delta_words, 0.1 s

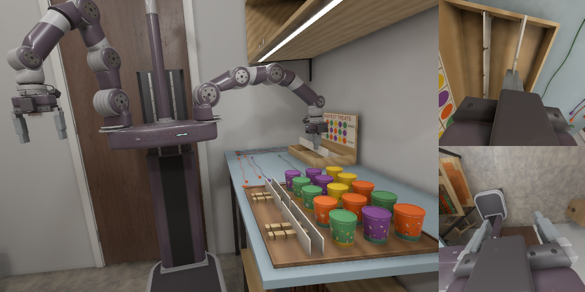R -540 65 677, 0 100 0, -99 0 -17, 94. L 471 269 1111, 1 100 -4, -100 1 -6, 2. Base. Camera 347, -2 20 98, 100 8 0

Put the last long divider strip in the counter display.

R right 0 tipaway 0 L left 1 down 5 near 2 tipnear 1 close 2 B500500500
